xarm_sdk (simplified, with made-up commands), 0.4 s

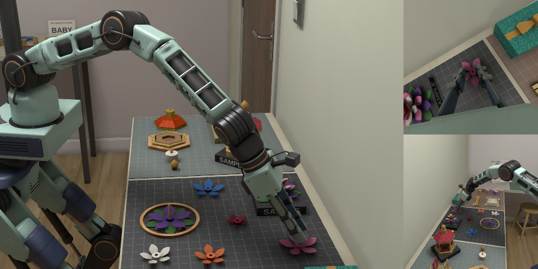R 759 -285 48, 53 -2 -85, -4 -100 -1, 32. Camera 694 -1283 716, -14 90 -41, 99 15 -1
arm.set_servo_cartesian([759.4, -284.7, 47.6, -179.5, -31.9, -2.5])
arm.set_gripper_position(198)

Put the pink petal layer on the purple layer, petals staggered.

arm.set_servo_cartesian([763.2, -286.4, 44.3, -179.7, -32.4, -2.6])
